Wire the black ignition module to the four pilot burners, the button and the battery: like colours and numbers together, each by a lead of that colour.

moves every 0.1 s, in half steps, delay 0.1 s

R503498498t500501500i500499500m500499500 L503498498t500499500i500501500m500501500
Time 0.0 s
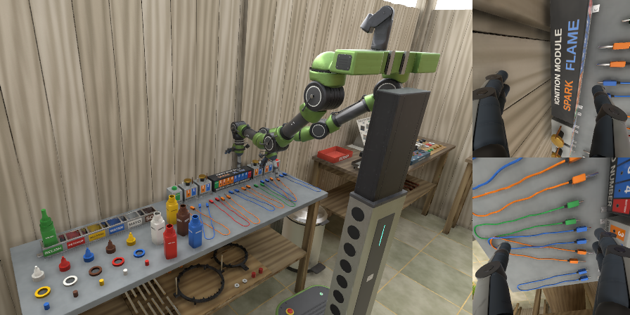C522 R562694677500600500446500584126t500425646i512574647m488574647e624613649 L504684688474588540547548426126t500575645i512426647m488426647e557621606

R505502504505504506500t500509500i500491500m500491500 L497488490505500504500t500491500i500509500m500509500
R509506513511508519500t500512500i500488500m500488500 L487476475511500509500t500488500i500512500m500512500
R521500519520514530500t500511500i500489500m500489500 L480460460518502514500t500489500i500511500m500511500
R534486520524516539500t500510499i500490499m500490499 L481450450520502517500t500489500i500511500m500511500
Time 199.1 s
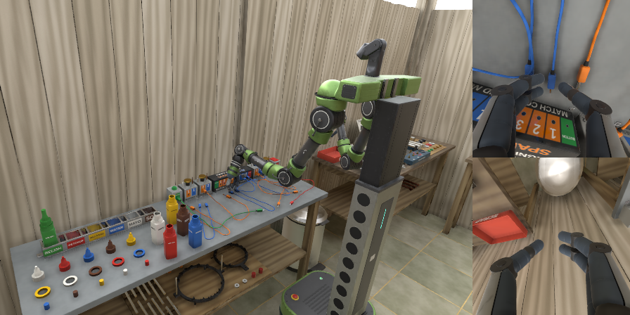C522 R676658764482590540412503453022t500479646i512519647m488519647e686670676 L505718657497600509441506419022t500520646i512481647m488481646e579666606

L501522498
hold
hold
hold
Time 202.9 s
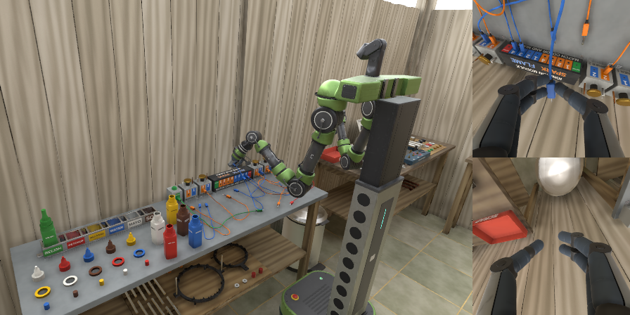C522 R676658764482590540412503453022t500479646i512519647m488519647e686670676 L507669650482578560422526443006t500512644i512489646m488488646e589672590

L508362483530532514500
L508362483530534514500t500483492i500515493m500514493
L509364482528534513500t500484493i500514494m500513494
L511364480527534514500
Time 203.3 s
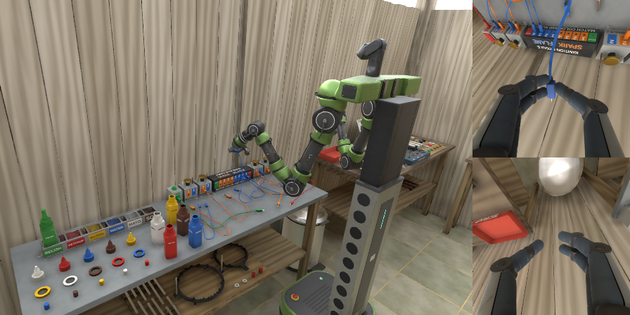C522 R676658764482590540412503453022t500479646i512519647m488519647e686670676 L509641648491562578409527468006t500512643i512489646m488488646e579670590

L511366480527534514500
L511366480530534514500
L512366479530536514500
L512362479530536514500
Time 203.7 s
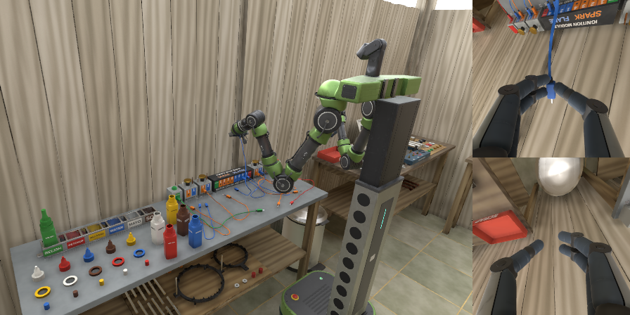C522 R676658764482590540412503453022t500479646i512519647m488519647e686670676 L511621645501550587403523488006t500512643i512489646m488488646e564664588

L514360483530534514500t500482491i500516492m500515493
L515358484530534514500t500480490i500518492m500517492
L516360487528532513500t500482491i500516493m500515493
L513364487527530511500t500480490i500518492m500517492
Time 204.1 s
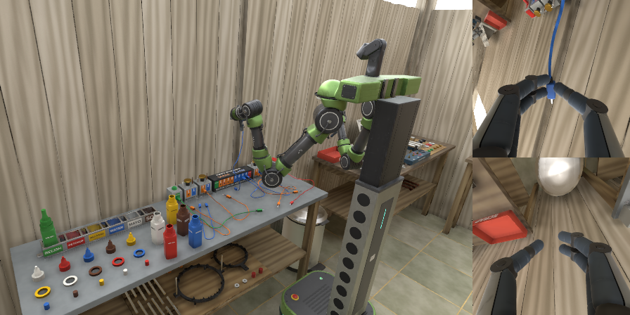C522 R676658764482590540412503453022t500479646i512519647m488519647e686670676 L513596642516535592402515512006t500512643i512490646m488488646e548653585

L512374489524526509500t500477488i500520490m500519491
L510384490521522509500
L510398490518516507500
L509406492515512507500t500478488
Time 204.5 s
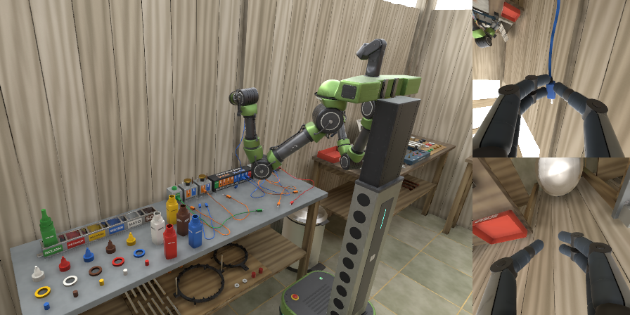C522 R676658764482590540412503453022t500479646i512519647m488519647e686670676 L515574641529524593404506528005t500512643i512490646m488488646e535642582

L508408493512510504500
L510408498509510505500
L523416506
L539430516
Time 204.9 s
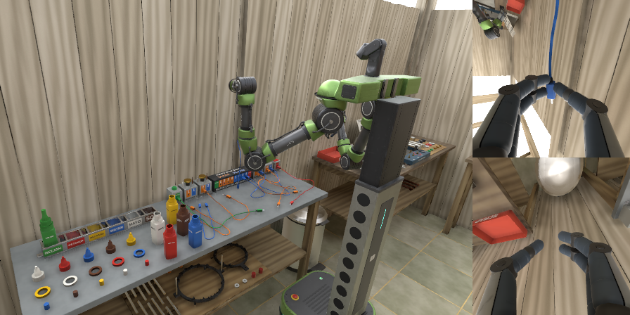C522 R676658764482590540412503453022t500479646i512519647m488519647e686670676 L516558640534519592406501535005t500512643i512490646m488488646e527630582

L551454523503500500500
L555476524t500483492i500516493m500515493
L554490523t500485493i500514494m500513494
L548496521
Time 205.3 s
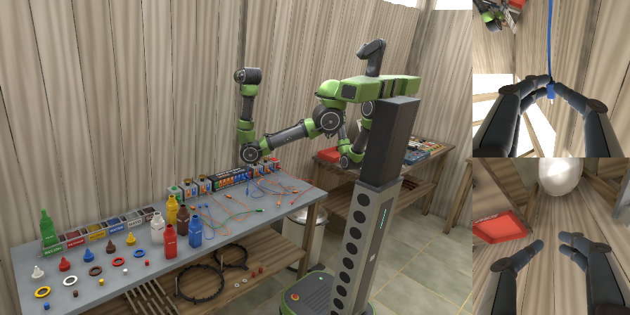C522 R676658764482590540412503453022t500479646i512519647m488519647e686670676 L524550644535518592406501535006t500512643i512490646m488488646e525626586

L545498521
L546498519
L548498521
L546498519
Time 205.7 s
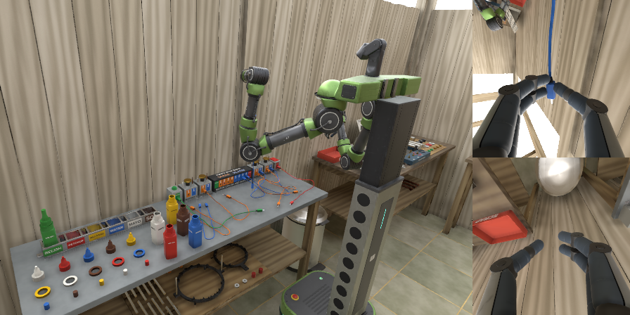C522 R676658764482590540412503453022t500479646i512519647m488519647e686670676 L532550648535517592406501535006t500512643i512489646m488488646e525626591

L534498515
hold
hold
hold
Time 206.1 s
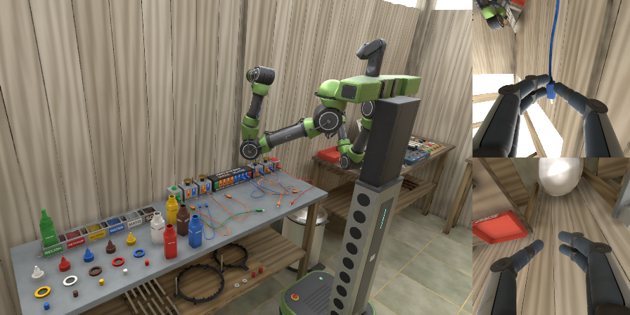C522 R676658764482590540412503453022t500479646i512519647m488519647e686670676 L536550650535517592406500535006t500512643i512489646m488488646e526626594

hold
hold
hold
hold
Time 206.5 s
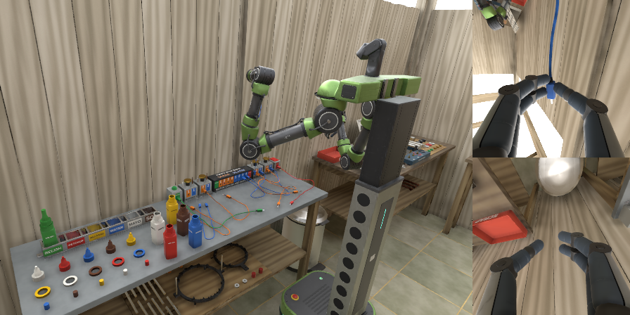C522 R676658764482590540412503453022t500479646i512519647m488519647e686670676 L536550650535517592406501535006t500512643i512489646m488488646e526626594

hold
hold
hold
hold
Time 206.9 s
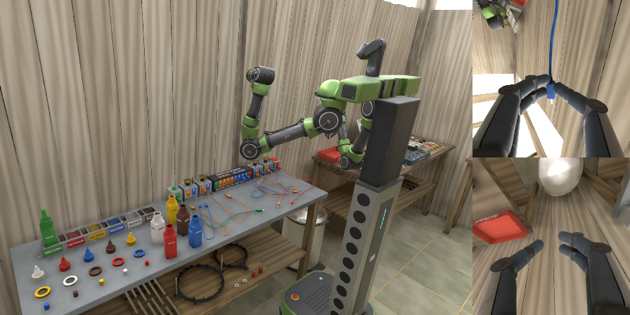C522 R676658764482590540412503453022t500479646i512519647m488519647e686670676 L536550650535517592406501535006t500512643i512489646m488488646e526626594

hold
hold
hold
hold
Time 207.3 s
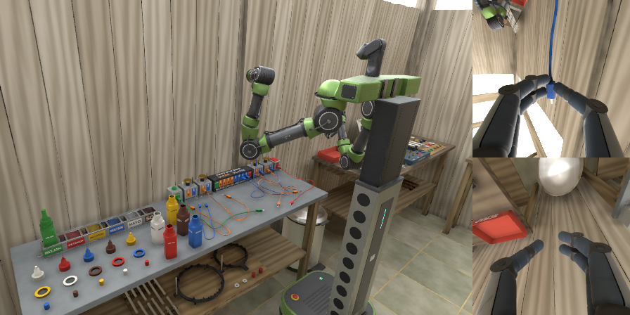C522 R676658764482590540412503453022t500479646i512519647m488519647e686670676 L536550650535517592406501535006t500512643i512489646m488488646e526626594

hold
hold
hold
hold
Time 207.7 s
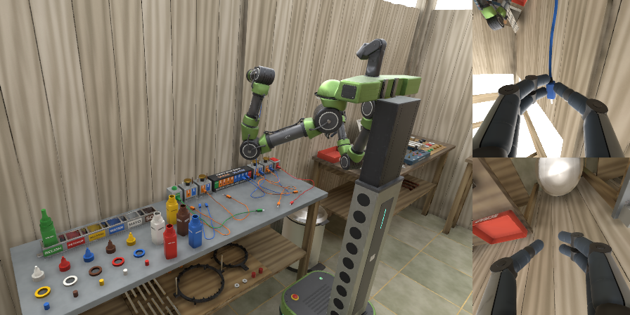C522 R676658764482590540412503453022t500479646i512519647m488519647e686670676 L536550650535517592406501535006t500512643i512489646m488488646e526626594

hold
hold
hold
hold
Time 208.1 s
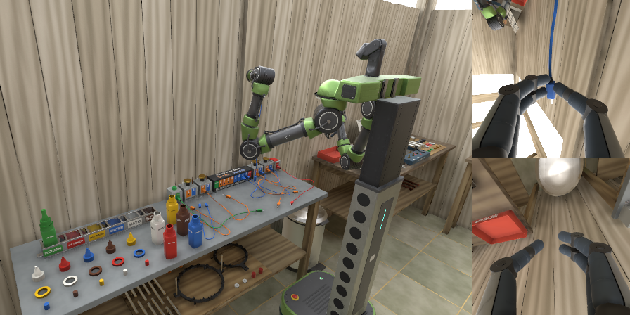C522 R676658764482590540412503453022t500479646i512519647m488519647e686670676 L536550650535517592406501535006t500512643i512489646m488488646e526626594

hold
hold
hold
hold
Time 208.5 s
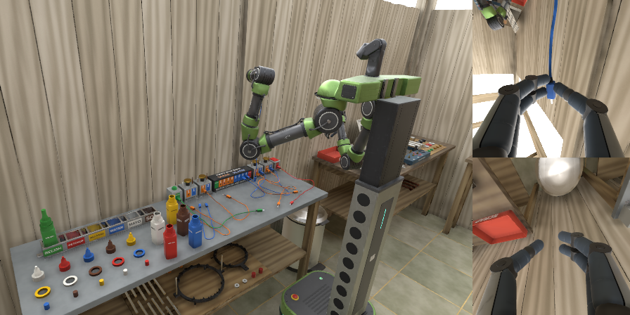C522 R676658764482590540412503453022t500479646i512519647m488519647e686670676 L536550650535517592406501535006t500512643i512489646m488488646e526626594

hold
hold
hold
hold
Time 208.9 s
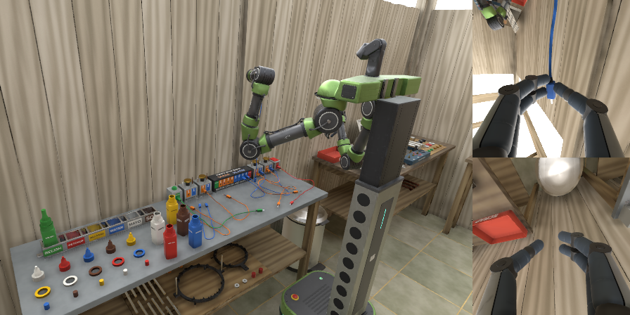C522 R676658764482590540412503453022t500479646i512519647m488519647e686670676 L536550650535517592406501535006t500512643i512489646m488488646e526626594

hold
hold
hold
L504522498500504497500
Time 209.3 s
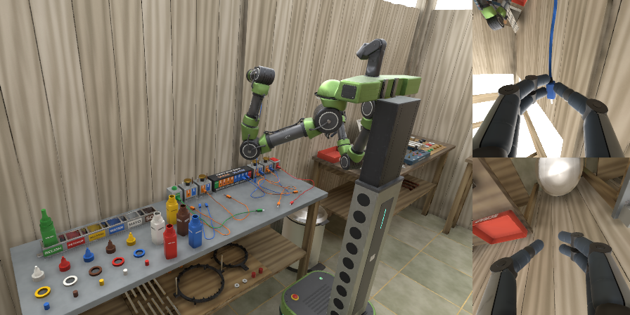C522 R676658764482590540412503453022t500479646i512519647m488519647e686670676 L536550650535517592406501535006t500512643i512489646m488488646e526626594

L504546498497510495500
L510572498496516489500
L521588496494522485500
L541598494491526482500
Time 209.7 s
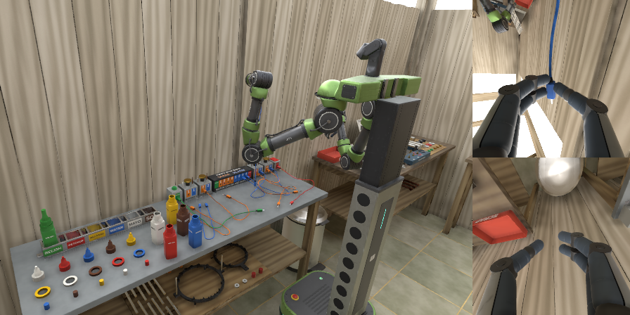C522 R676658764482590540412503453022t500479646i512519647m488519647e686670676 L538561650543517589410507543006t500512643i512489646m488488646e532636592

L562602491488530480500
L575602486487530481500t500484493m500515494
L578604480487528481500t500481491i500517492m500517493
L570606467489524486500t500479489i500519491m500519491
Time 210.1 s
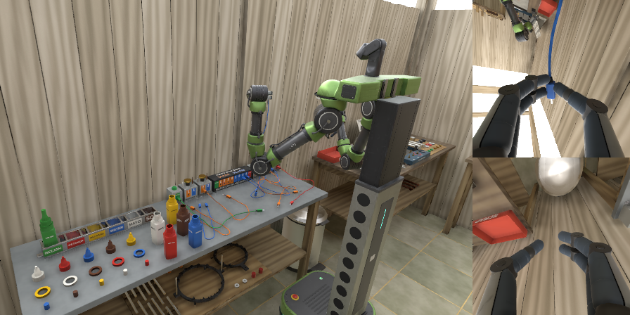C522 R676658764482590540412503453022t500479646i512519647m488519647e686670676 L549579648560517578420520556006t500512643i512489646m488488646e545651591

L559610455489520488500t500478488i500520490m500520491
L542610439
L525610430494506498500
L503610430493496502500
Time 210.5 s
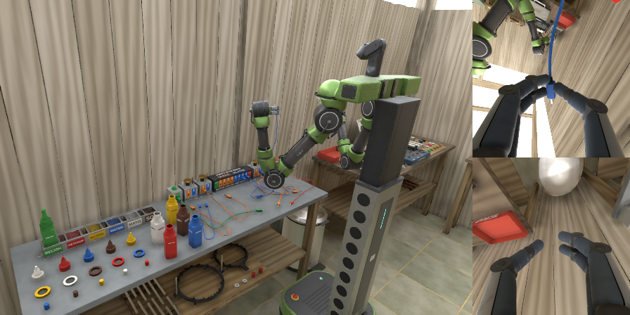C522 R676658764482590540412503453022t500479646i512519647m488519647e686670676 L557596640567517572426527562005t500511643i512490646m488488646e565664583

L480610435489488507500
L455608448486480511500
L437604460480474515500
L427596472475470515500
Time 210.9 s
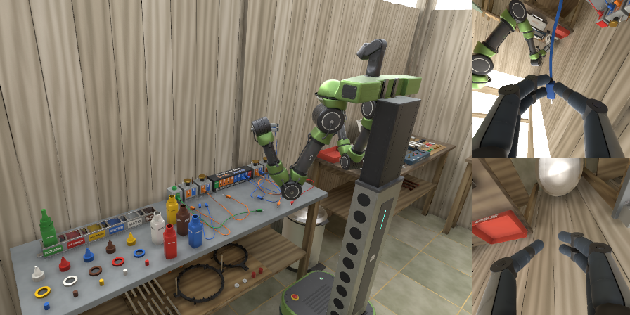C522 R676658764482590540412503453022t500479646i512519647m488519647e686670676 L553616630560524576420528554005t500511643i512490646m488488646e580671578

L427588479473468514500
L429578486471468513500
L434572490470468512500
L438566497470466509500
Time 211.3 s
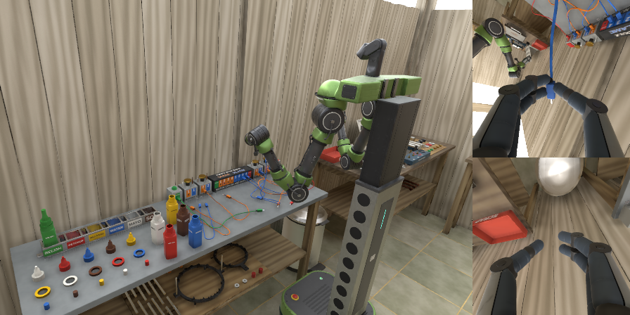C522 R676658764482590540412503453022t500479646i512519647m488519647e686670676 L539632627543541581410528534005t500511643i512490646m488488646e585672578

L442562499468466508500
L443560503469466506500
L445556504471466505500
L445556507470466502500
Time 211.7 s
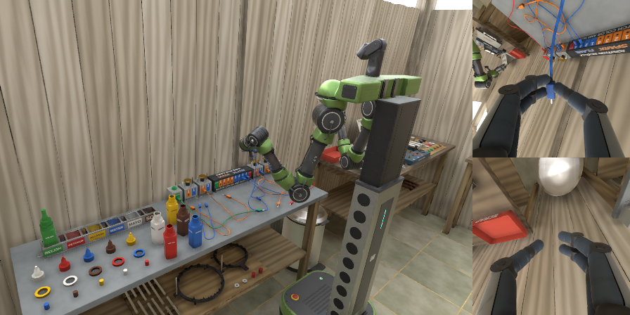C522 R676658764482590540412503453022t500479646i512519647m488519647e686670676 L528644627525557578404528510005t500511643i512490646m488488646e587673580

L445556507469466500500
L442558507469468500500
L441562509466470501500
L439568512465472502500
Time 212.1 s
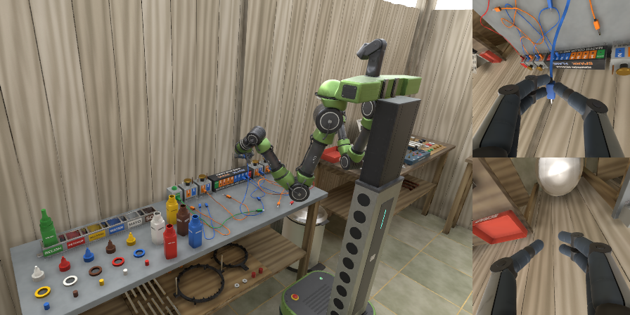C522 R676658764482590540412503453022t500479646i512519647m488519647e686670676 L517654628510571570405528486005t500511643i512490646m488488646e587672582

L436574515462474503500
L436580518462478505500
L438584519461482507500
L440584521461488510500
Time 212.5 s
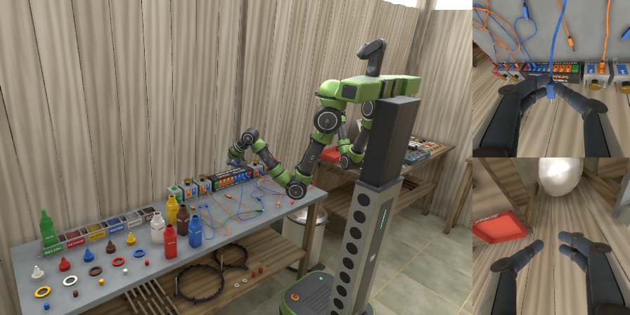C522 R676658764482590540412503453022t500479646i512519647m488519647e686670676 L506668631500585553408521466005t500511643i512490646m488488646e585672587

L441584522460490511500
L441584522460490511500
L443586523460490509500
L441584525460488509500
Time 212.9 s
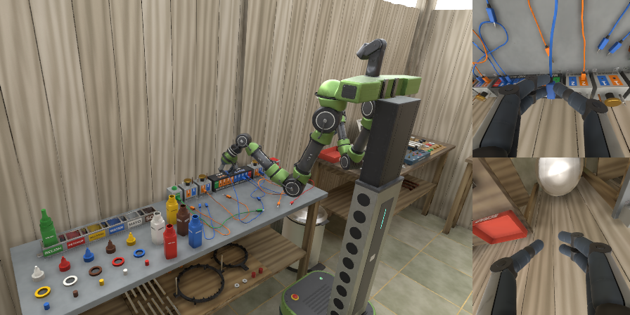C522 R676658764482590540412503453022t500479646i512519647m488519647e686670676 L495684634492595531410506457005t500511643i512490646m488488646e582670592

L441586525460488509500
L443584523462488508500
L448582522467488506500
L456576523473490504500
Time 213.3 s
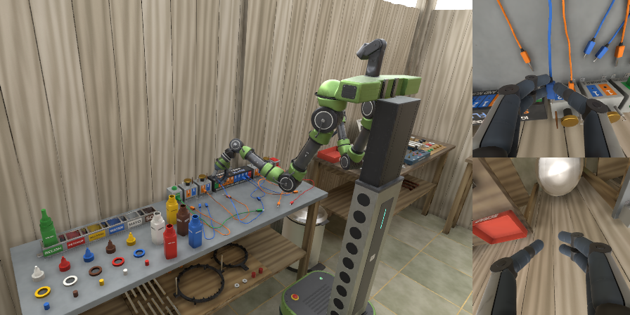C522 R676658764482590540412503453022t500479646i512519647m488519647e686670676 L484699638487599507413492451005t500511643i512490646m488488646e576667599

L464568522482492503500
L475556518490496502500
L486544514
L492526509
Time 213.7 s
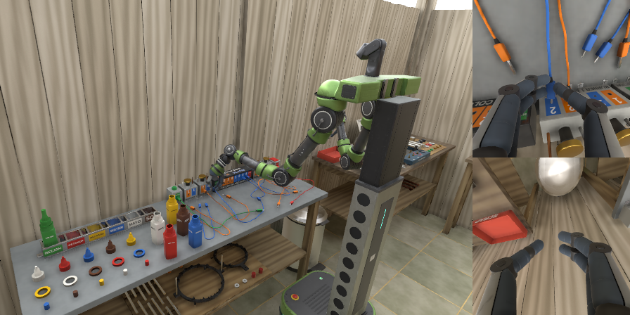C522 R676658764482590540412503453022t500479646i512519647m488519647e686670676 L478711642485599495415485449005t500511643i512490646m488488646e571664604

L497512503t500483492i500516493m500515493
Lt500485494i500514494m500514494
hold
hold
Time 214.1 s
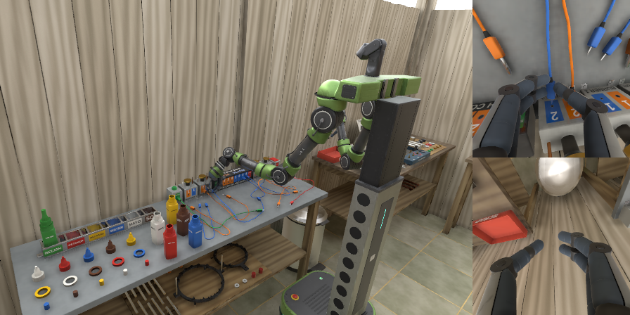C522 R676658764482590540412503453022t500479646i512519647m488519647e686670675 L477714643485599495415485449006t500512644i512489646m488488646e571663605

L496498502495500496500
L491498508488498493500
L486498514
L486498517494500495500
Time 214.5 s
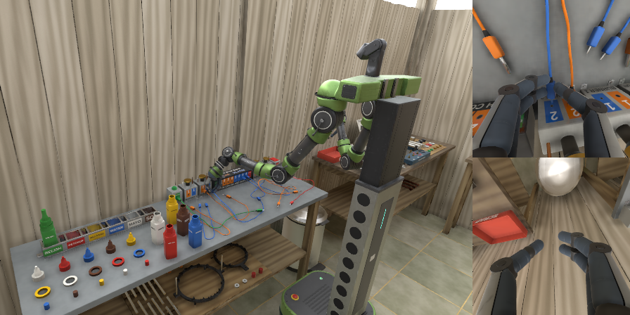C522 R676658764482590540412503453022t500479646i512519647m488519647e686670676 L475714644488599490415485449006t500512644i512489646m488488646e567661608

L485498519
L484496520t500484492i500515493m500515493
L482498522t500481490i500518491m500517492
L481498523t500479489i500520491m500519491
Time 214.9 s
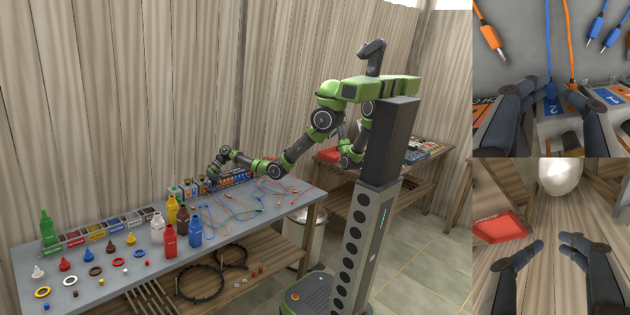C522 R676658764482590540412503453022t500479646i512519647m488519647e686670675 L474713647490599489415485449006t500511643i512489646m488487646e564658611

L484498520t500478488i500521490m500520490
L489498514
L495498503
L502500494
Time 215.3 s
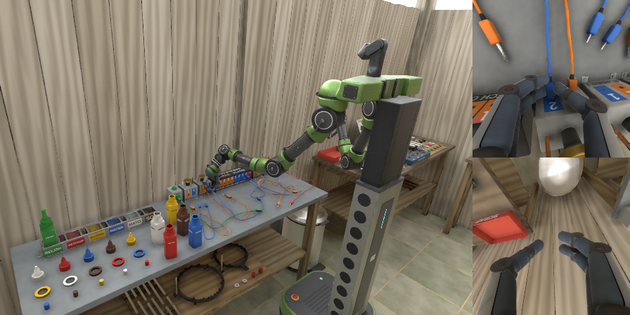C522 R677658764481590540412503453022t500479646i512519647m488519647e686670676 L473713647490599488415486449005t500511643i512489646m488487646e562656612

L503500493
hold
hold
hold
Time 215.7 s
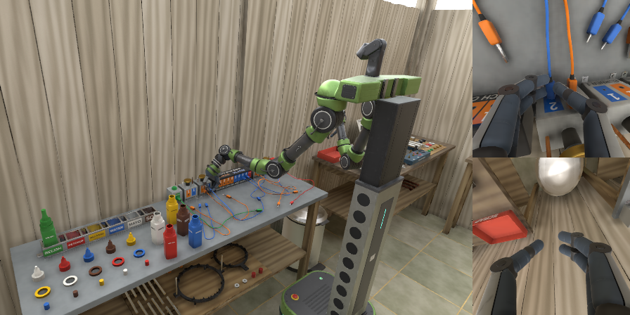C522 R676658765482590540411503454022t500479646i512519647m488519647e686670676 L473713647489599489415485449005t500511643i512489646m488487646e564658611

hold
Lt500483492i500517492m500516493
Lt500486494i500515494m500514494
L504500495
hold
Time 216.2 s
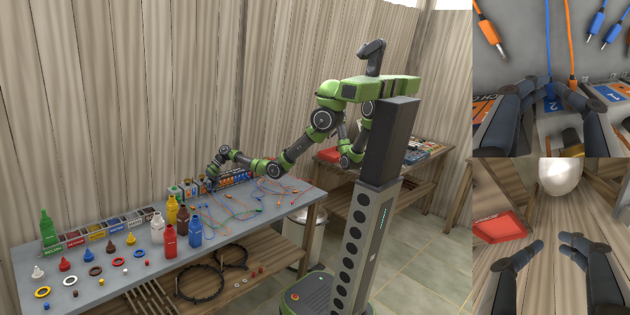C522 R676658764482590540412503454022t500479646i512519647m488519647e686670676 L473713647489599490415485449006t500511643i512489646m488487646e564658610

Lt500483491i500517492m500516493
Lt500480490i500519491m500518492
Lt500478488i500520490m500520491
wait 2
Lt500481490i500518491m500518492
Lt500491496i500508496m500508496
Lt500504501i500496499m500498499
Lt500509502i500492500m500494500
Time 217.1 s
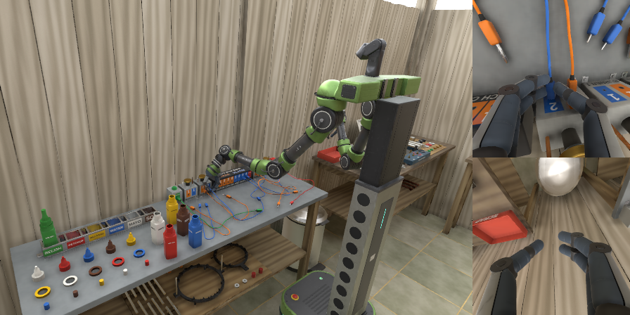C522 R676658764482590540412503453022t500479646i512519647m488519647e686670675 L473713647489599490415485449006t500512643i512489646m488487646e564658610

Lt500510503i500491501m500493501
Lt500507502i500494501
Lt500503501m500498501
Lt500503500
